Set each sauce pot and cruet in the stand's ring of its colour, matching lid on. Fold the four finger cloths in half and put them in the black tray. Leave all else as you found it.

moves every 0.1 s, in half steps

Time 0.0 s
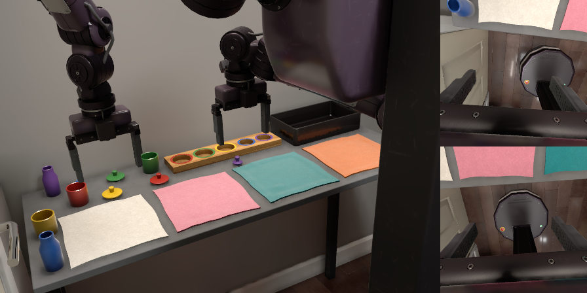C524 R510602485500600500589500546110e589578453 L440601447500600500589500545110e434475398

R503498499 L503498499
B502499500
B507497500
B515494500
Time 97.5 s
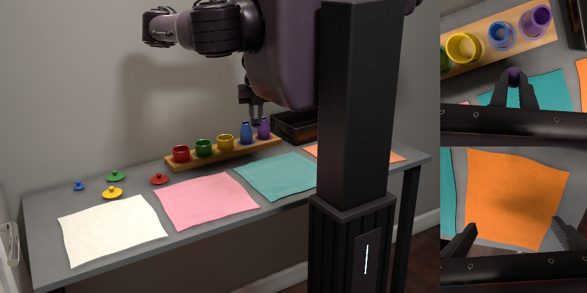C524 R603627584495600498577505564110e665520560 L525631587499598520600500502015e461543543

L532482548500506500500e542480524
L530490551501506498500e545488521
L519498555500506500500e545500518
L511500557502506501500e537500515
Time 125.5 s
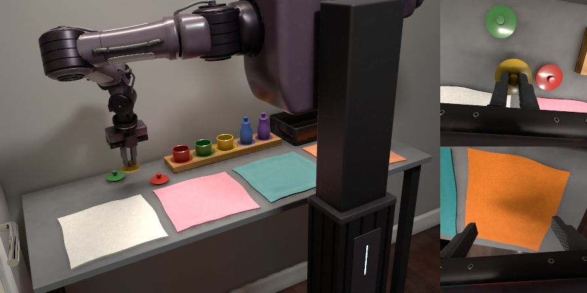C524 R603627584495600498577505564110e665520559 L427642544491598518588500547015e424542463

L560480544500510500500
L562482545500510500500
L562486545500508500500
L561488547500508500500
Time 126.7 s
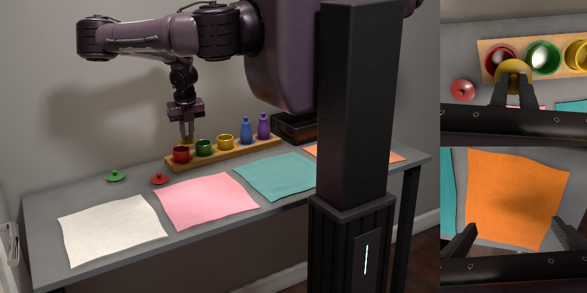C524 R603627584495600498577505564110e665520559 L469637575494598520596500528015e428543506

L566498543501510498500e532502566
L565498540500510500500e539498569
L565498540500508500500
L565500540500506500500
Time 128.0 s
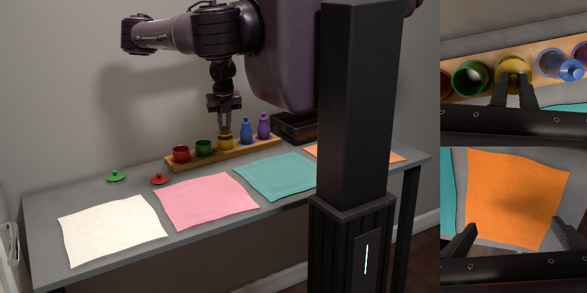C524 R603627584495600498577505564110e665520559 L497639594497598520599500517015e448547533

hold
hold
L497498496
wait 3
L499500497
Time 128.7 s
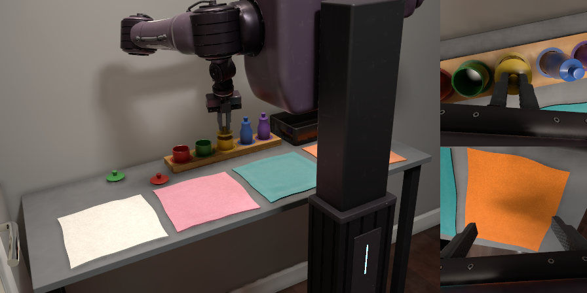C524 R603627584495600498577505564110e665520559 L497639594497598520599500517015e448547533

L499504497
L497508496
L497508496
L497508496
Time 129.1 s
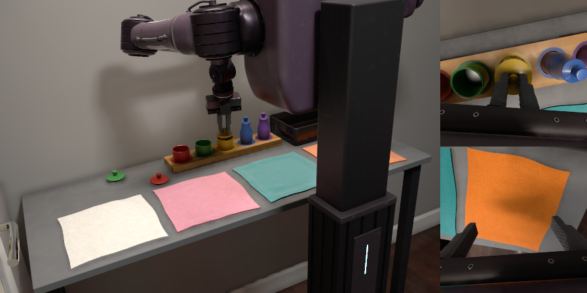C524 R603627584495600498577505564110e665520559 L497640594497598520599500517015e448548533

L499508497e504498505
L499508497
L499506497
L499506497
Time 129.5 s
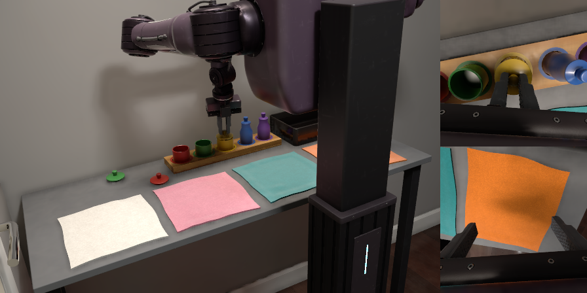C524 R603627584495600498577505564110e665520559 L497643593497598520599500517015e448548533

L499506497
L499508497
L499508497
L499498497
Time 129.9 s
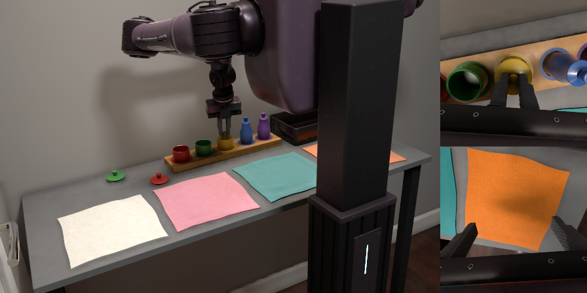C524 R603627584495600498577505564110e665520559 L497644594497598520598500517015e448548533

hold
hold
hold
hold
hold
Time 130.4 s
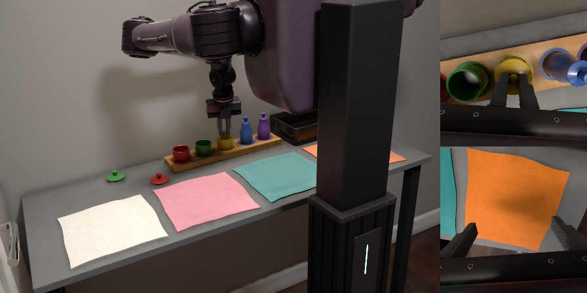C524 R603627584495600498577505564110e665520559 L497644594497598520599500517015e448548533

L500498496500500500517
hold
hold
hold
hold
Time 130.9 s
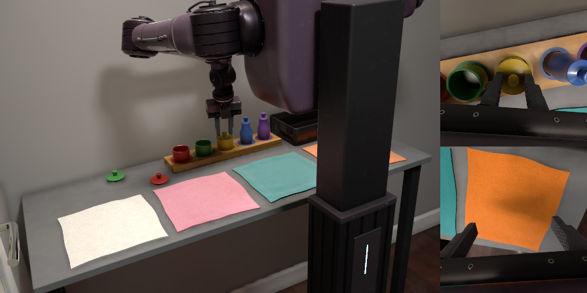C524 R603627584495600498577505564110e665520559 L497644593497598520598500517032e448548533

hold
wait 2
L500490496
L499480493
L491468486
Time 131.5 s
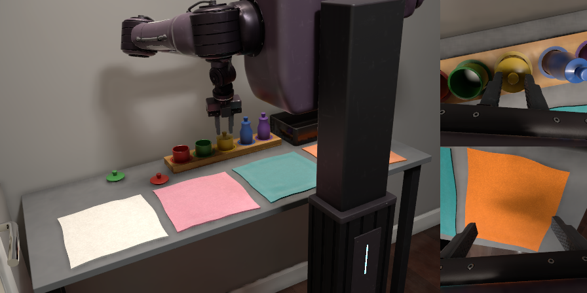C524 R603627584495600498577505564110e665520559 L497642593497598520599500517032e448548533

L479460480502498501500
L456470471502496501500
L433486464500494500500
L424492463501492498500e456486446
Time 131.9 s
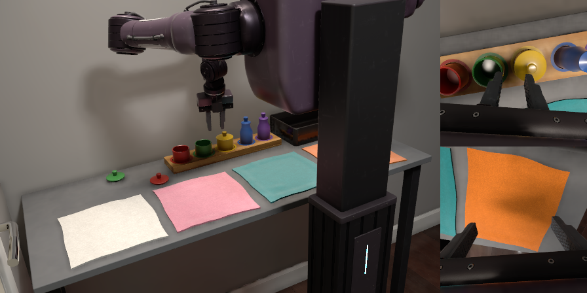C524 R603627584495600498577505564110e665520559 L488636587496598521598500520032e440544525

L423494463502492501500
L423496461502492501500
L425498462502492501500
L425500462500492500500
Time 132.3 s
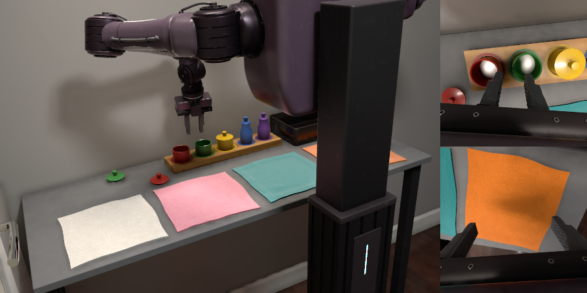C524 R603627584495600498577505564110e665520559 L471635579494597522597500526032e430542511

L423498461500492500500e474490437
L423498461502492501500
L424500463502492501500
L423502463502492501500
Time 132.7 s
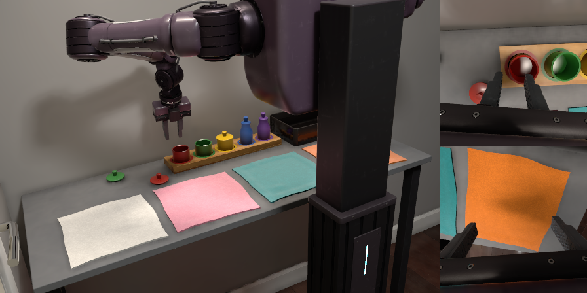C524 R603627584495600498577505564110e665520559 L454635571493597522595500532032e425541495

L422504464502492501500
L423508467502492501500
L422510469502494501500e495496453
L422512471502494501500
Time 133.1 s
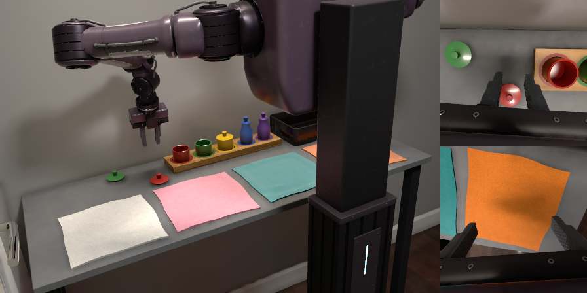C524 R603627584495600498577505564110e665520559 L437637564491597523593500537032e423541482

L422514473502492501500
L424516472500492500500
L423516474502492501500
L430516478502494501500
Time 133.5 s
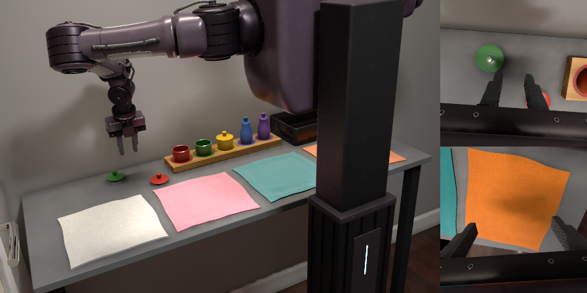C524 R603627584495600498577505564110e665520559 L419640559490597523591500543032e423542475

L443514480502494501500
L460510486
L475506492499498502500
hold
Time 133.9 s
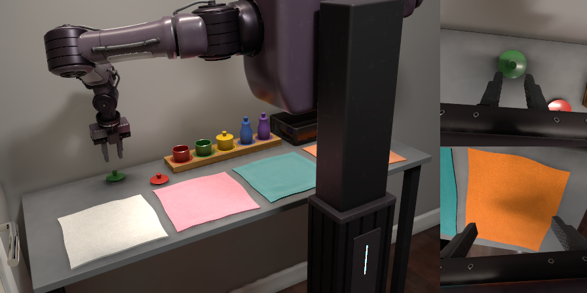C524 R603627584495600498577505564110e665520559 L409643556488597523589500545032e423543473

L501498498
hold
L501498498
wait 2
L503500499
hold
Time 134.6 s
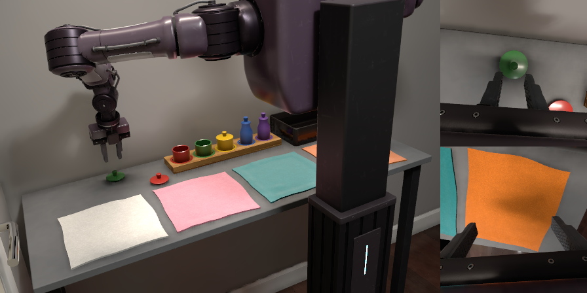C524 R603627584495600498577505564110e665520559 L409643556488597523589500545032e423543473

L503498499
hold
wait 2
L500504500
L499510502
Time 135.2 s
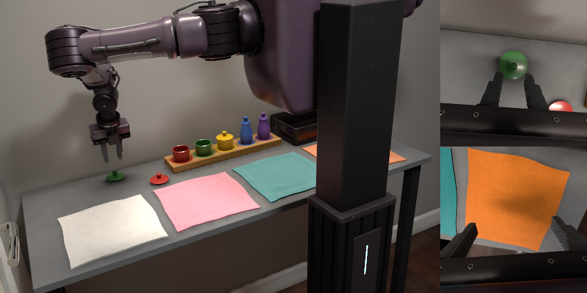C524 R603627584495600498577505564110e665520559 L409644556488597523589500545032e423543473

L499518502
L497526505e500506522
L496536507e500506527
L496540507
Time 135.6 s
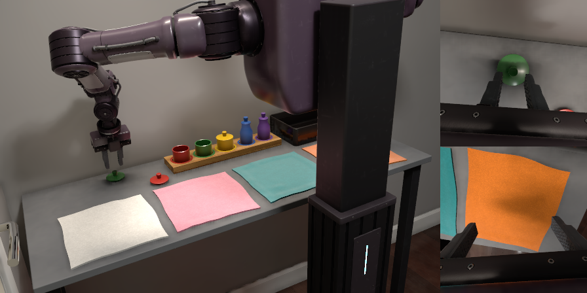C524 R603627584495600498577505564110e665520559 L409651558488597523589500545032e423544477

L496536507
L497530505
L498520504
L499510502
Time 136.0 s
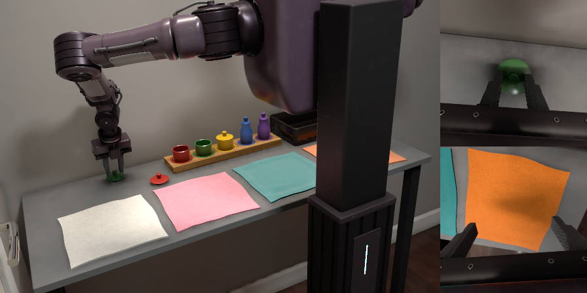C524 R603627584495600498577505564110e665520559 L408657559488597523589500545032e423547481

L502504501
hold
hold
hold
L501498498501500498497
